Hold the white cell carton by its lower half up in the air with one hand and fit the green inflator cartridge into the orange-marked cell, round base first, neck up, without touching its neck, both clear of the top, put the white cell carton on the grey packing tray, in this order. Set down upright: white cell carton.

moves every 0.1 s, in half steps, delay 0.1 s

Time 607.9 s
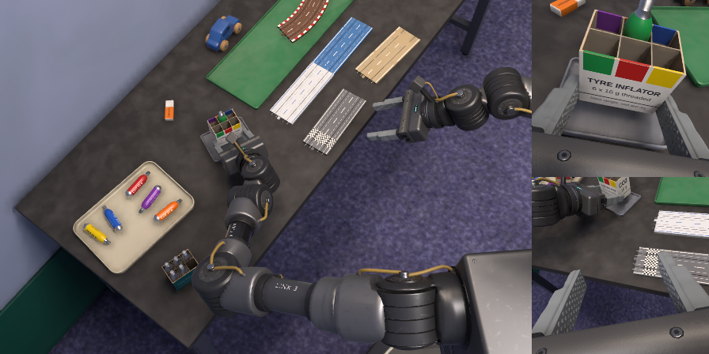C563 R545797431418554521524499597070e664765409 L458840450459547578588500547073e464789335

L500516497501498501500
L501518499
L501516499
L500512500
L500510500
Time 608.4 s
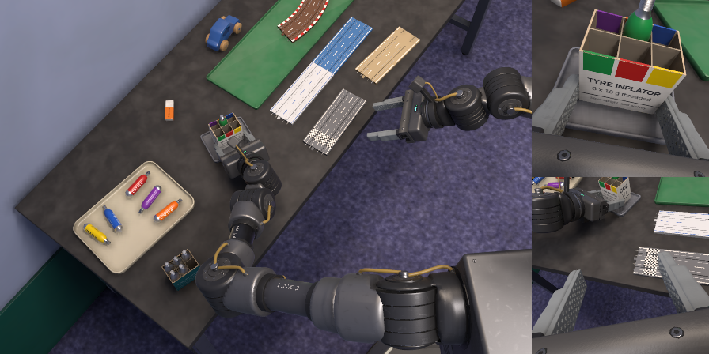C563 R545797431418554521524499597070e664765409 L458844449458547578588500547073e466791336

L500508500
hold
L503502500
hold
hold
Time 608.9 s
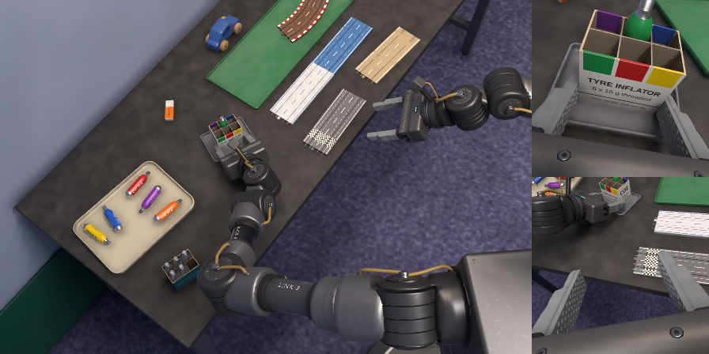C563 R545796431418554521524498597070e664765409 L458845450458546578588500548073e466792336

hold
L500500500
hold
hold
R500502500 L500500500500500500500
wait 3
L500500500500500500510
L500500500500500500508
hold
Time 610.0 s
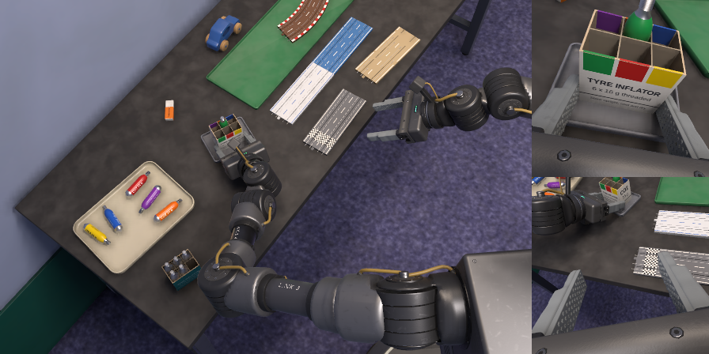C563 R545797431418554521524499597070e664765409 L458845449458546578588500547078e466792336

hold
L503498497
L504494493
L508486486
L512478478
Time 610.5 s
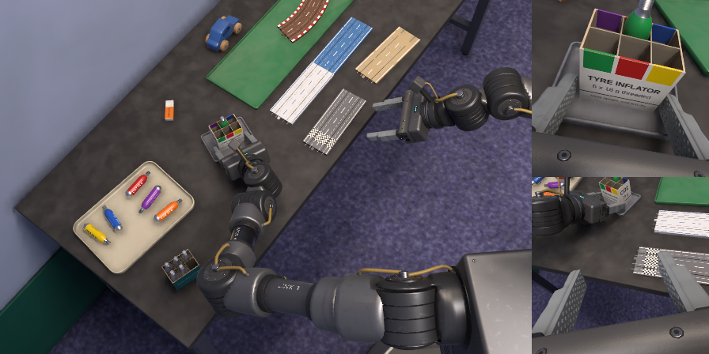C563 R545797431418554521524499597070e664765409 L459844448458546578588500547081e465791335

L516470471500500500504
L517462467
L518452462500500500513
L520442461
L521436460500500500509
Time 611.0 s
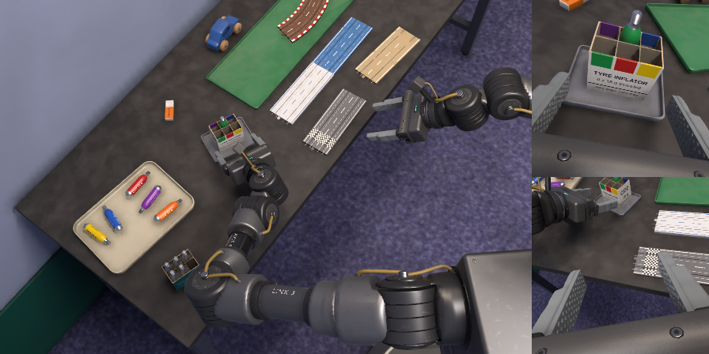C563 R545797431418554521524499597070e664765409 L464834439458547578588500547094e460783328

L523434461
L520444467500500500503
L513460477
L507478487
hold
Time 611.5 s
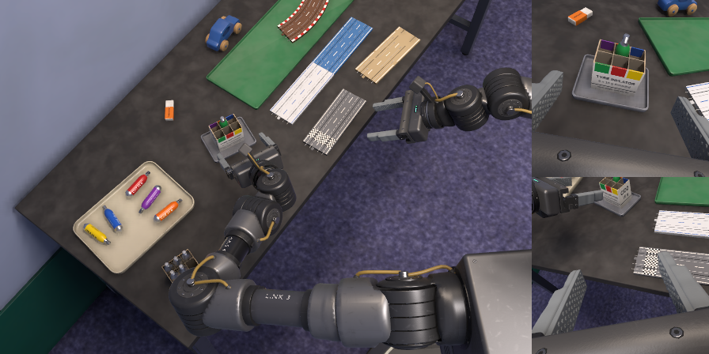C563 R545797431418554521524499597070e664765409 L468821432458546578588500547106e455775323

L500498500
hold
hold
hold
hold
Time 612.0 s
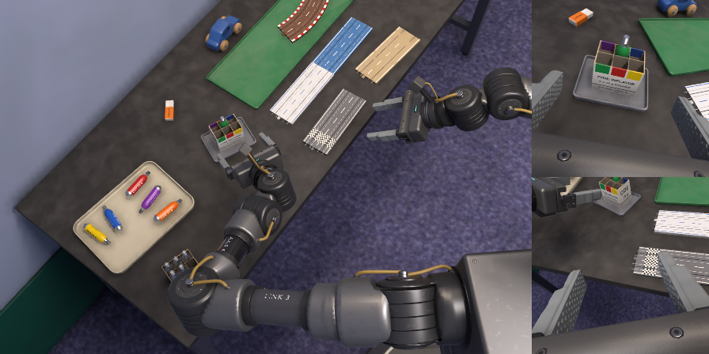C563 R545797431418554521524499597070e664765409 L468821432458546578588500547106e455774323

hold
hold
hold
hold
hold
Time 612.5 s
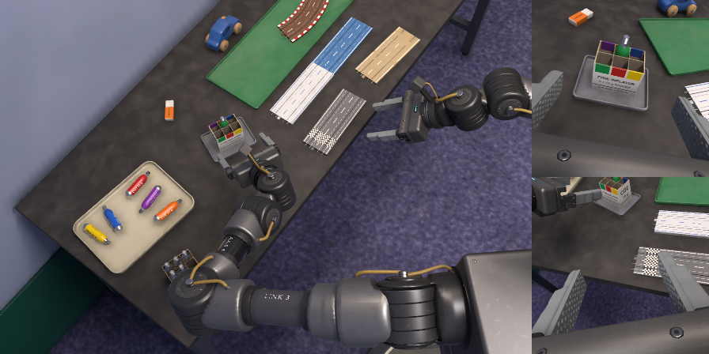C563 R545797431418554521524499597070e664765409 L468821432458546578588500547106e455774323

done
